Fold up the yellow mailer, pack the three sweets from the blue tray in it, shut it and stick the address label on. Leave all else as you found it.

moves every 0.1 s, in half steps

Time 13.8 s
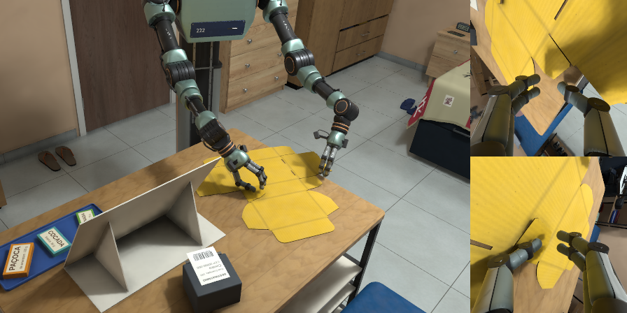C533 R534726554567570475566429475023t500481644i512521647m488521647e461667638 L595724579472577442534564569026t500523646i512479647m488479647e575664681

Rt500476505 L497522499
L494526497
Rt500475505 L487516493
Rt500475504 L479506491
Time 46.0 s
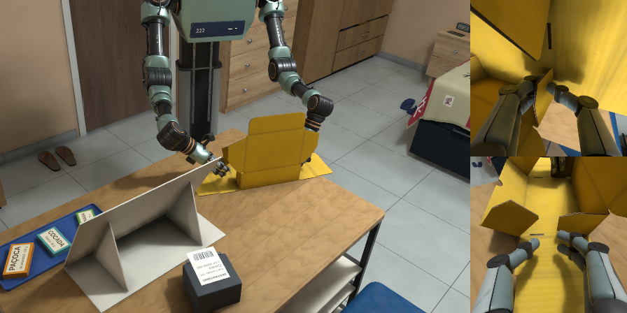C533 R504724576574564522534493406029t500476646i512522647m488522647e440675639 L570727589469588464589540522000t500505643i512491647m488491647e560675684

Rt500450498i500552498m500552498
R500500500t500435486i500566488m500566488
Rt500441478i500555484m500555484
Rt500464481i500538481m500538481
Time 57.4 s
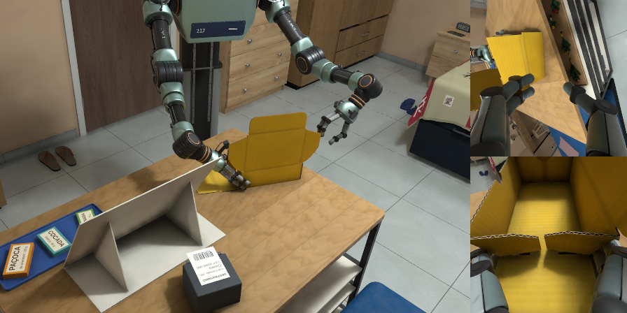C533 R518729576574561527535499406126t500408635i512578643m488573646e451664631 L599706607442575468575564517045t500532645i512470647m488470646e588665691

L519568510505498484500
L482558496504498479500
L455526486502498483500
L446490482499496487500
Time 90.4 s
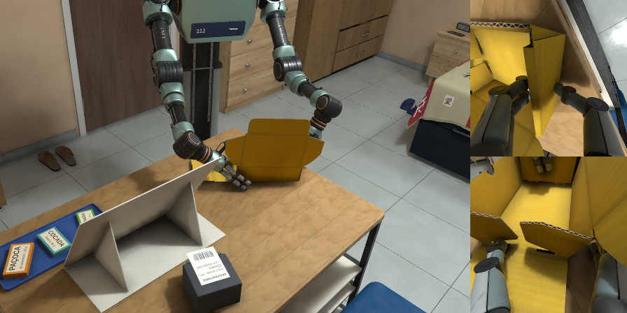C533 R518729576574561527535499406126t500424645i512575646m488575646e451664631 L569725595455586475587548510018t500515642i512480646m488480646e565672684

L494498501504496479500t500480491i500522491m500523491
L491500500507496468500t500483493i500520492m500520492
L491502500507494468500t500484494i500518493m500519493
L494504501505496481500t500480490i500519492m500520492
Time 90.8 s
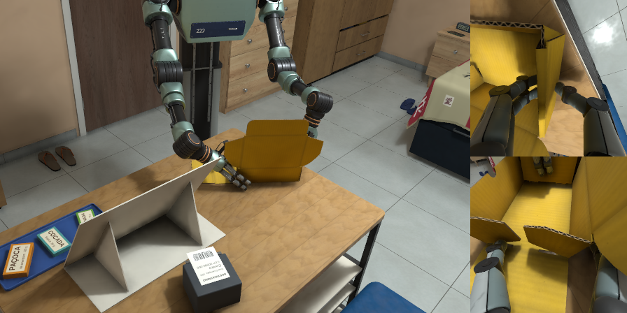C533 R518729576574561527535499406126t500424645i512575646m488575646e451664631 L569725595473594477594530514018t500517643i512482646m488482645e558674684

Lt500475487i500520492m500521492
Lt500471484i500522491m500522491
hold
Lt500472485
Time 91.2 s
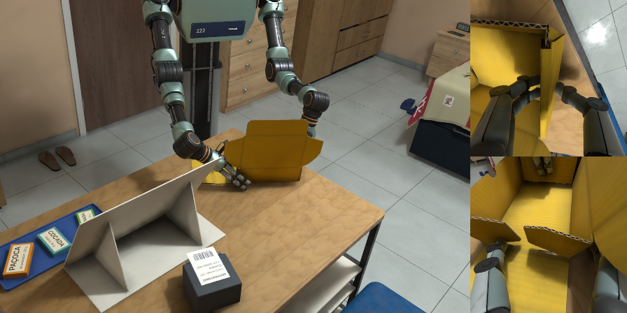C533 R518729576574561527535499406126t500424645i512575646m488575646e451664631 L569725595476594478595528515017t500517643i512483645m488483645e556675683

L499504503501500502500
L502504503498502513500
L505502504494504526500
L507502505494506533500
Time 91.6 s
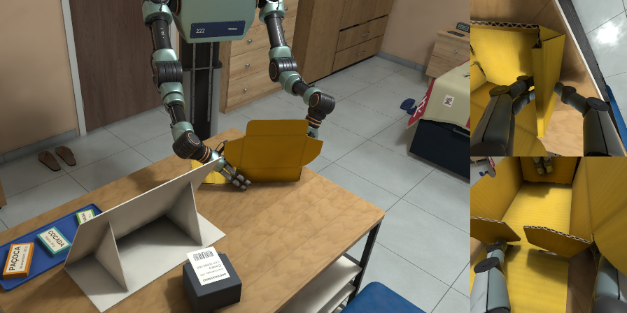C533 R518729576574561527535499406126t500424645i512575646m488575646e451664631 L569725595464590476591539512017t500516643i512481646m488482646e560674684

L507500505493506536500t500474486i500523490m500524490
L506498506492506534500
L505496504493506532500t500476487i500525488m500526487
L502500503496504521500t500480491i500525489m500526488
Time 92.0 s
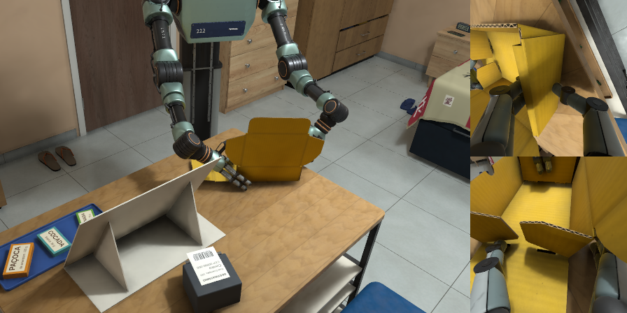C533 R518729576574561527535499406126t500423645i512575646m488575646e451664631 L570726595444579474580560506016t500513641i512479647m488479647e569670683

L499506503t500480491i500526488m500527487
L498510504t500479490i500528486m500529485
L498516504t500480491
L498522504i500529486
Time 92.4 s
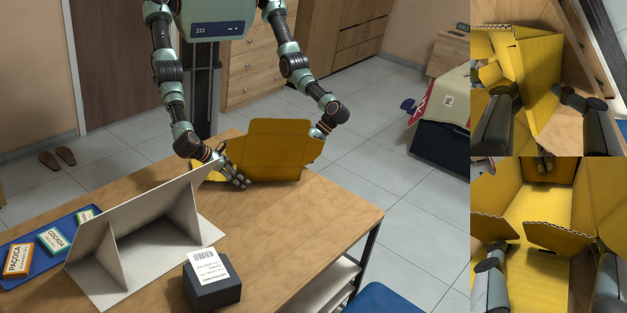C533 R518728577574561527535499406126t500424645i512575646m488575646e451664631 L570726595443578474579561505016t500512640i512478648m488478647e570668682

L498526505
L496532505t500480490i500528487m500527488
L496538505
L494542506
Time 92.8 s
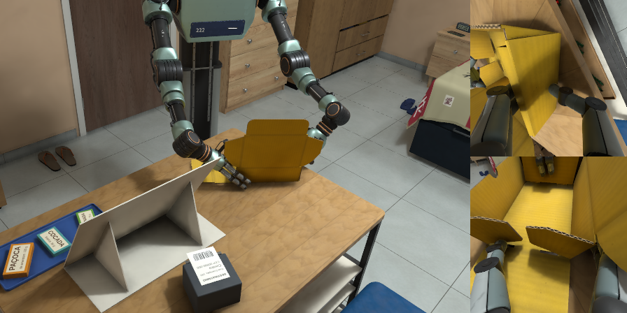C533 R518728577574561527535498406126t500424645i512575646m488575646e451664631 L571727595442577473579561504016t500508638i512475648m488475647e571666680

L494544506
L492544507t500485494
hold
hold
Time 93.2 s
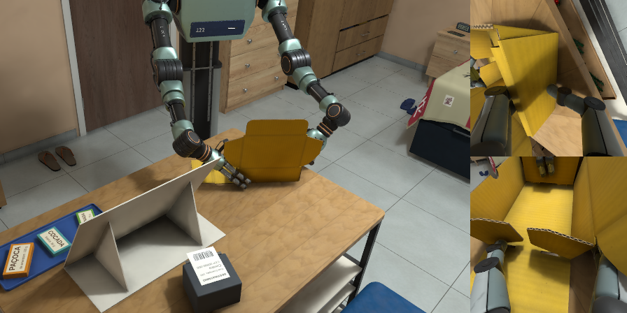C533 R518728577574561527535498406126t500424645i512575646m488575646e451663631 L571728595441576473579562504016t500506637i512472648m488472647e572664680

L491532505506498494500
L491524505506496490500
L491518505505496488500
L492510507505496488500
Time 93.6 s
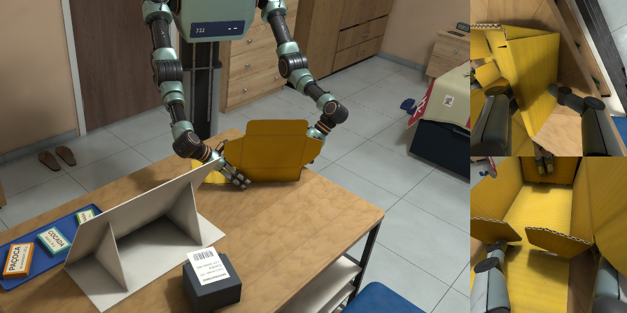C533 R518728577574561527535499406126t500424645i512575646m488575646e451664631 L571727595447581473582556506016t500507639i512474647m488474647e570668682

L494504506507498487500
L496502505507498487500t500483491
L496504505507496480500
L493508504507494471500t500481489i500528488m500528489
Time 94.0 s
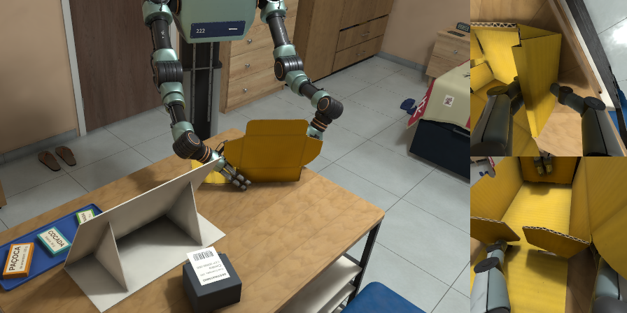C533 R518729576574561527535499406126t500424645i512575646m488575646e451664631 L570726595458587475589545510016t500510641i512477647m488477646e565672683

L492512502508492466500
L494514501509492467500t500479487i500526489m500525490
L497516502506496478500i500524491m500524491
Lt500476486i500523492m500522492
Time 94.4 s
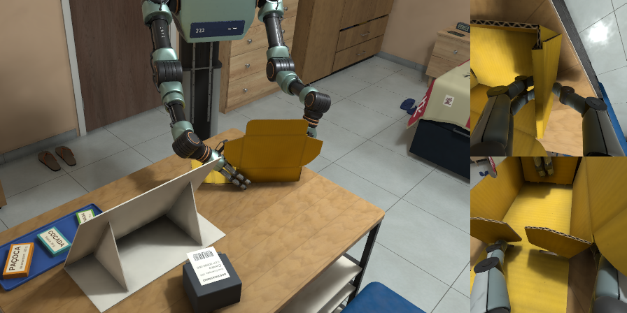C533 R518728577574561527535499406126t500424645i512575646m488575646e451664631 L569726595475594477595529514015t500512641i512480645m488480645e558674684

hold
L502518503503498498500
hold
L502518503502500499500t500475485i500522493m500521493
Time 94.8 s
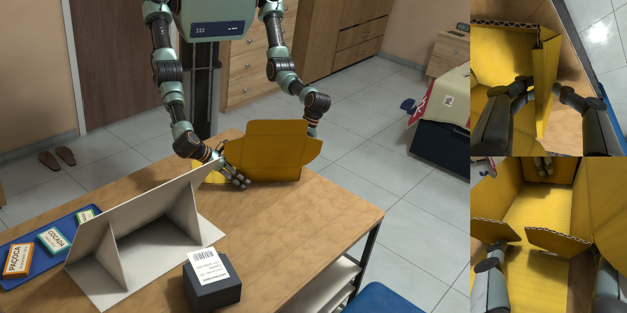C533 R518728577574561527535499406126t500424645i512575646m488575646e451664631 L569726595475594477595529514015t500512641i512480645m488480645e558674683

L505522504500502512500
L506524506498504524500
L508526507495504532500t500478488i500526490m500525491
L508528507495506535500
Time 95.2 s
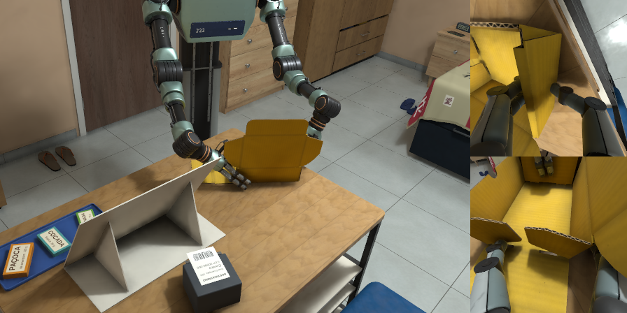C533 R518728577574561527535499406126t500424645i512575646m488575646e451664631 L570727595456586474588548509015t500510640i512478646m488478646e564672683

L508528507495506535500
L507530508495504532500t500482491m500528489
L504532507499502519500
L499536507
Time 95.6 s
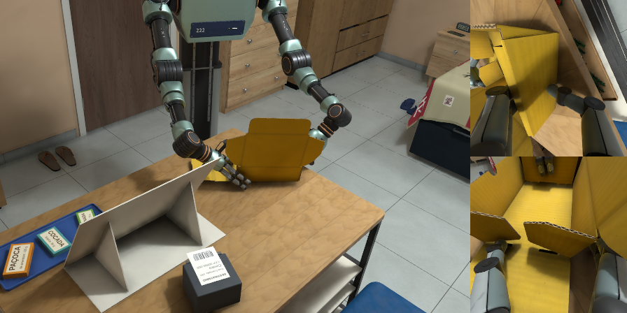C533 R518728577574561527535499406126t500424645i512575646m488575646e451664631 L571728595440575473577563504015t500506638i512474648m488474647e572665680

L498542508503500501500
L496546509t500487494i500533487m500532487
hold
hold
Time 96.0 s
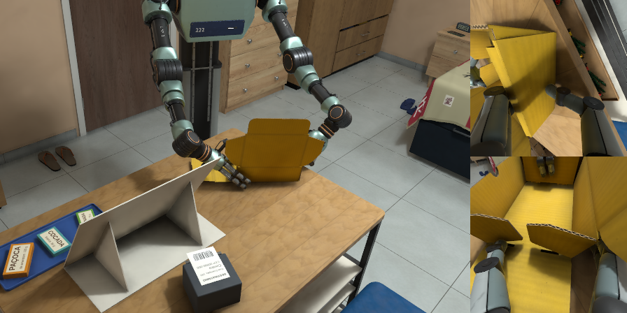C533 R517728577574561527535498406126t500424645i512575646m488575646e451663631 L571728595439574472577564503015t500504636i512472648m488472647e573661678

hold
L495536507505498493500
L493526508507496487500
L493520508508496486500
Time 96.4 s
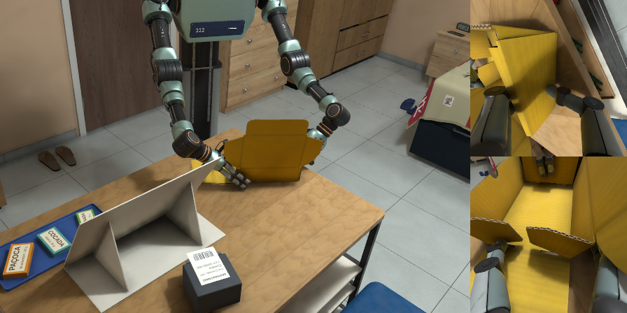C533 R518728577574561527535498406126t500424645i512575646m488575646e451664631 L571728595442577473579561504015t500504637i512472648m488472647e572665680

L495514507508496486500
L495508507506496485500
L497504506505496484500
L496506505508494477500t500485492i500531488
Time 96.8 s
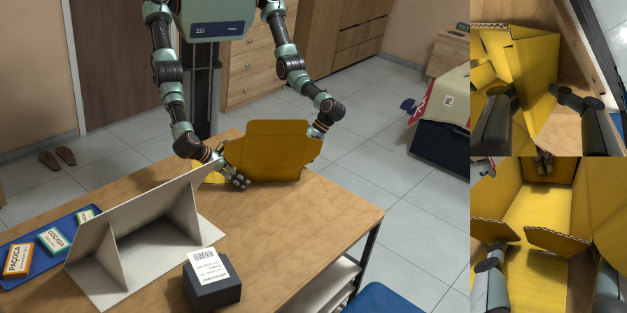C533 R518728576574561527535499406126t500424645i512575646m488575646e451664631 L571727595453585474586550508015t500508639i512476647m488476647e567671683

L496510505508494470500t500483491i500529488m500529489
L495514503508494466500
L495518503509492467500t500481488i500527489m500526490
L498520504508494477500t500479488i500525491m500525491
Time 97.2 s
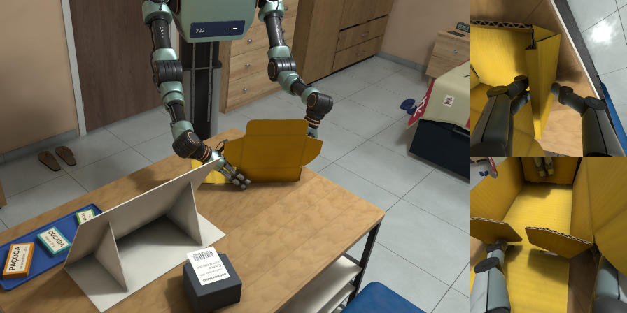C533 R518728577574561527535499406126t500424645i512575646m488575646e451664631 L570726595474594476594530514014t500511641i512479645m488479645e559674684

Lt500480489i500527490m500526490
hold
hold
R500500500 L500522504
R497500499 L498522505 B501502499
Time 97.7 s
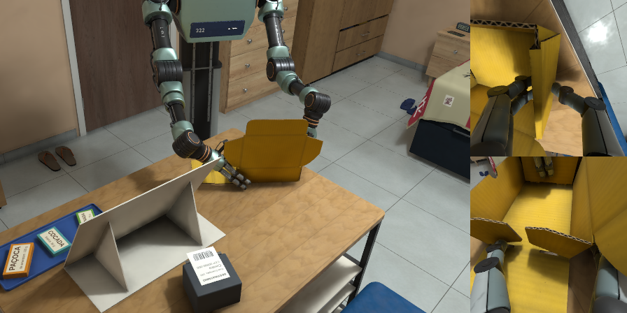C533 R518728577574561527535499406126t500424645i512575646m488575646e451664631 L570726595475594477595528514014t500511641i512480645m488480645e558674683

R493500499 L494522506 B501505499
R490500499 L490522503503498498500 B502507498
R490500499500498500500 L487522505 B502509498
R486500499 L484522504 B503511497
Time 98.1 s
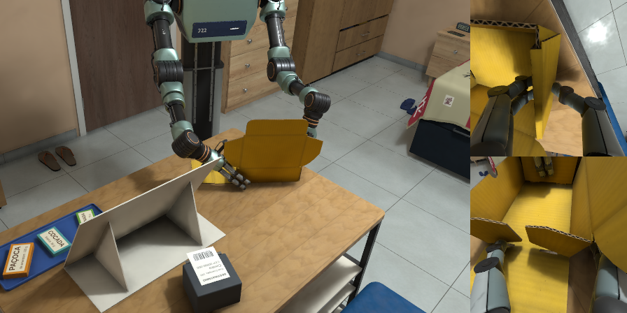C533 R517728577575561527535498406126t500424645i512575646m488575646e452664631 L570726595476594477595528514014t500511642i512480645m488480645e559675684

R483500498 L481522504503498498500 B503513497
R481500499 L480522505503496498500 B503514497
R480500497500498500500 L480522505 B503514497
R478500498 L478522506 B504515496
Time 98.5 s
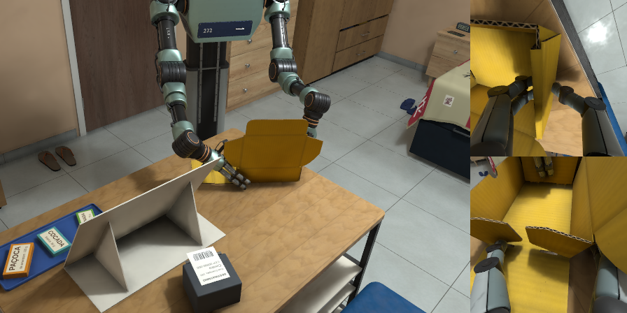C533 R517728577575561527535498406126t500424645i512575646m488575646e455665633 L570726595475594477595528514014t500511642i512480645m488480645e561676684

R480500497 L478522506503498498500 B504514496
R479500496501498502500 L478522506 B504515496
R480500497 L480522505502496499500 B503514497
R483498498500498500500 L481522504 B503512497
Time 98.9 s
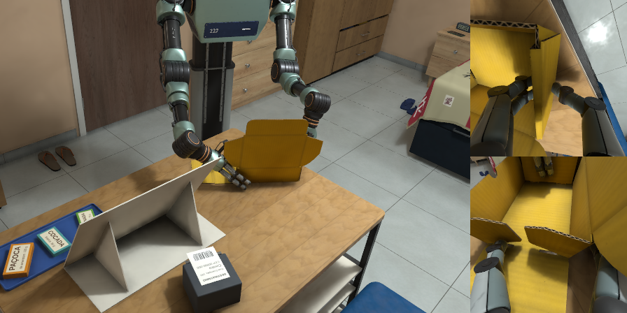C533 R517728576574561527535499406126t500424645i512575646m488575646e458665633 L570726595475594477595529514014t500511641i512480645m488480645e563677685

R484500500 L484522504 B503511497
R486500496 L486522503 B502510498
R489500497 L490522503 B502508498
R496498500 L496522505503498498500 B501505499
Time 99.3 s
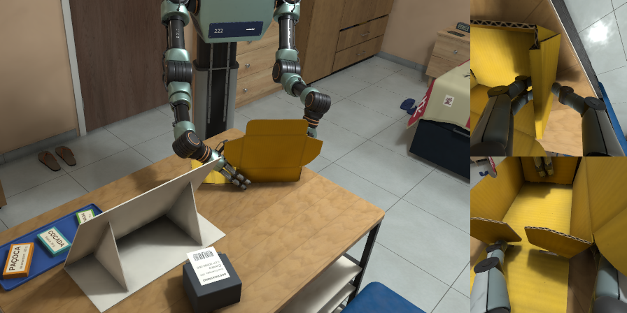C533 R518728577574561527535498406126t500424645i512575646m488575646e460665634 L570726595475594477595529514014t500511641i512480645m488480645e565677685

L498522505
R500500500
R500500500
hold
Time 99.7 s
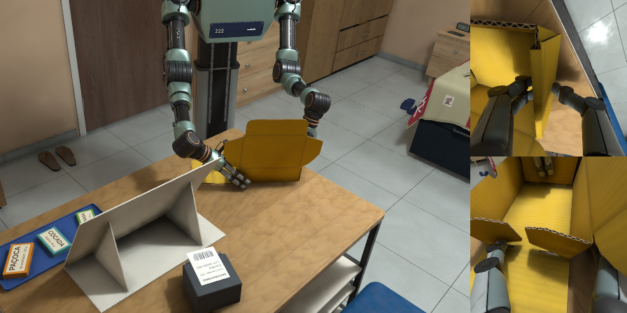C533 R518728577575561527535499406126t500424645i512575646m488575646e460665634 L570726595475594477595529514014t500511641i512480645m488480645e565677685

hold
hold
R501502502 L504506502502500499500
R501504502 L507512505
R499502503501500502500 L507516505503498498500
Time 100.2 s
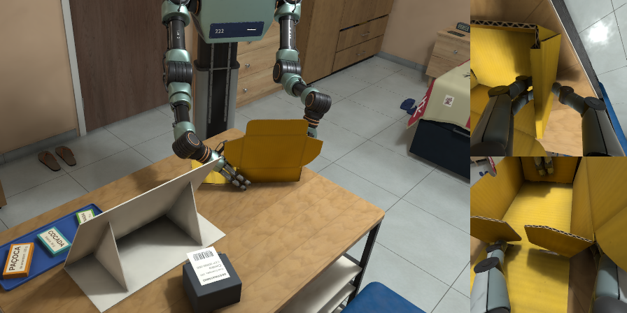C533 R518729576574561527535499406126t500424645i512575646m488575646e460665634 L570726595474594477595529514014t500512642i512481645m488480645e565677685

R500498504
R502498503
hold
L507516508501500502500
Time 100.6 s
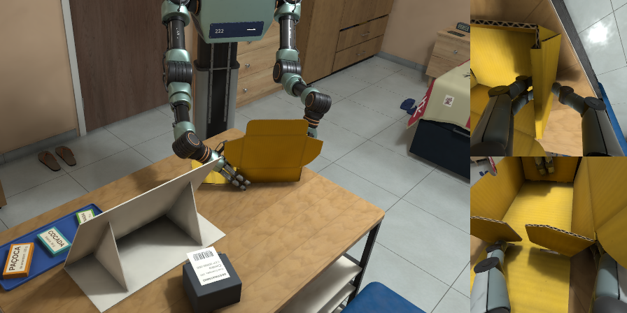C533 R517729577574561527535499406126t500424645i512575646m488575646e460665634 L570726595475594477595529514014t500511642i512481645m488480645e565677685

L508518507498502513500
L511522507496504525500
L512524509495506532500
L512524509496506534500
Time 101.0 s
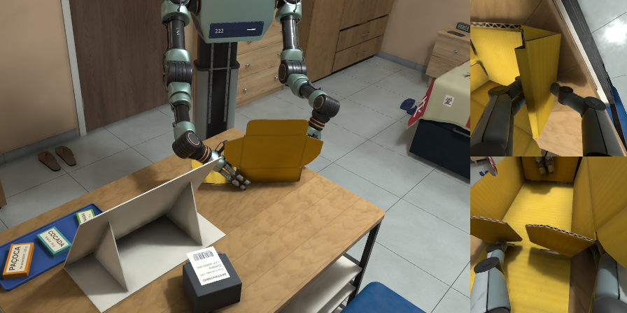C533 R517729577574561527535499406126t500424645i512575646m488575646e460665634 L570727595459587475589545510013t500509640i512479646m488479646e572677686

L512526509496506534500t500482491i500528488m500527489
L510526510495504532500
L509528511497502520500
L506532510
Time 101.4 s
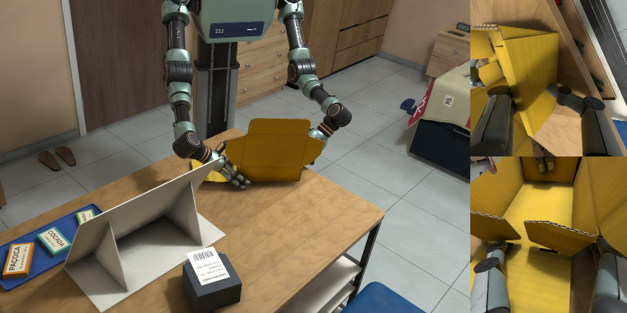C533 R518729577574561527535499406126t500424645i512575646m488575646e460665634 L571728595441576473578562504013t500506638i512476648m488476648e580675685

L503536510
L503540510
Rt500499499 L501544511
L501548511
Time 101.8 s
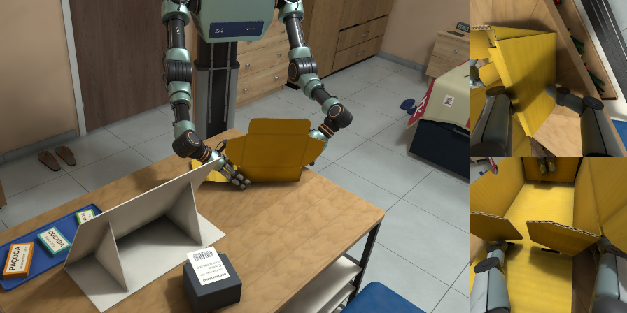C533 R517729577574561527535499406126t500424645i512575646m488575646e460665634 L572728595440575472577563503013t500504637i512473648m488473648e581674685

L501548511
hold
Lt500490495i500534487m500533487
Rt500499500
Rt500497498i500503498m500503498 L500544512504500500500
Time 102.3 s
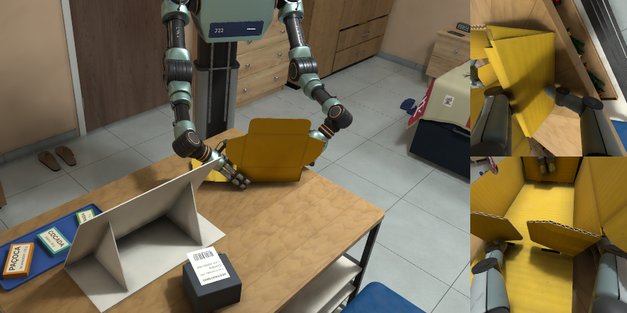C533 R517729577574561527535499406126t500423644i512575646m488575646e460665634 L572729595440575472577564503013t500503636i512472648m488472648e581674684

R494498494t500487492i500511493m500511493 L500532509505508497500
R484494488t500476482i500520487m500520487 L502520508505516497500
R472486483t500474478i500523485m500523485 L503506505504520495500
R465480483t500485487m500517489 L503496505503522494500
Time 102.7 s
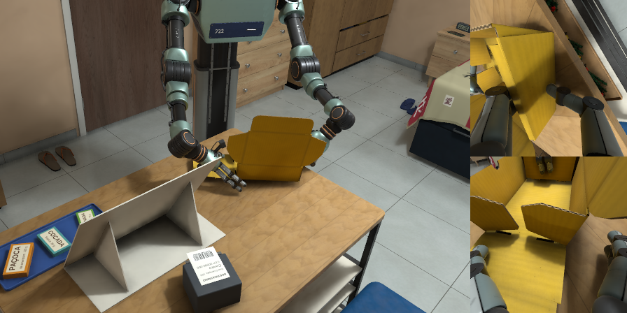C533 R514727575574561527535499406126t500403630i512592636m488592635e458664633 L572728595438576479578562497013t500505637i512474648m488475647e582670681

R464486493497500502500t500496496 L499496507501514490500
R470492508t500499500 L497498506501504486500t500484492i500529488m500527489
R473498517496498500500 L495500507502500483500
R475498517494498501500 L495500507501498486500t500482490i500526489m500525490
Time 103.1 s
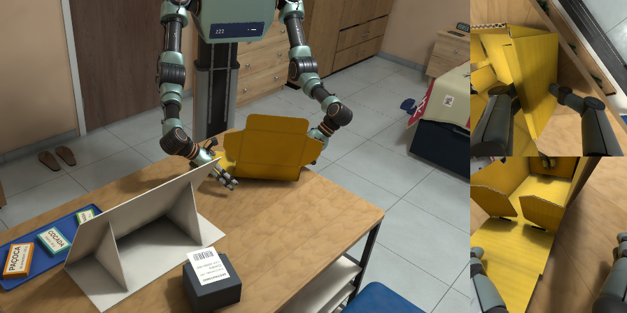C533 R506726575573563526536497407126t500399626i512601630m488601629e453668636 L572727595446583483584554494013t500508639i512478647m488478647e580670680

R480498514 L495500507500496491500
R484498512498500501500 L493500508501492497500
R489500509498500501500 L485502511500488500500
R492500507 L479502512500486500500
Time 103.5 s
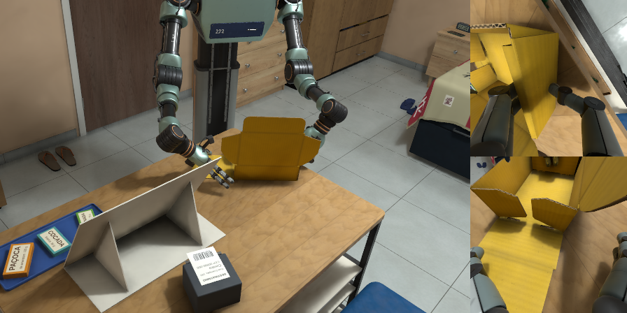C533 R503726577572564525536496407126t500399626i512601630m488601629e449672640 L570727596450584479586551500013t500508639i512478647m488478647e576675684

L478502515500484500500
L478502515501482502500
L479502512501484502500
L481502511500486500500
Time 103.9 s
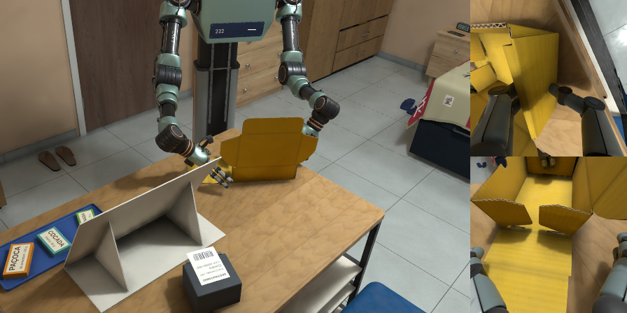C533 R503726577572564525536496407126t500399626i512601630m488601629e449672640 L566727598453584474585551510012t500508639i512478647m488478647e571680689

L487500510500490500500
L492500507501492502500t500481489i500525490
hold
Lt500483490i500522491m500522491
L499500503t500481489i500525490m500524490
hold
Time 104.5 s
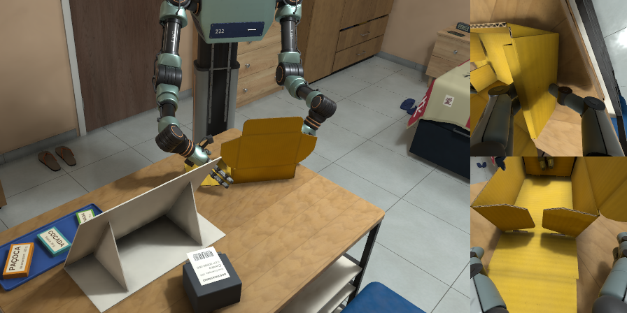C533 R503726577572564525536496407126t500399626i512601630m488601629e449672640 L564727599454584472585551514012t500508639i512478647m488478647e568682692

hold
Lt500481488
hold
R498496505
L499500503t500483491i500522492m500522492
Lt500481488i500524490m500524490
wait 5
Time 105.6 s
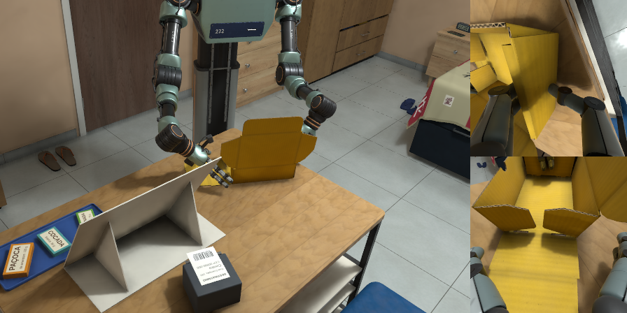C533 R503726577572564525536496407126t500399626i512601630m488601629e449673640 L564727599453584472585552514012t500507638i512478647m488478647e569682692

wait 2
R504498502 L501500502
R509498500 L507500501 B498499498
R518498495500498500500 L516500500500498500500 B496498495
R524498493500496500500 L522500499499496498500 B494498493
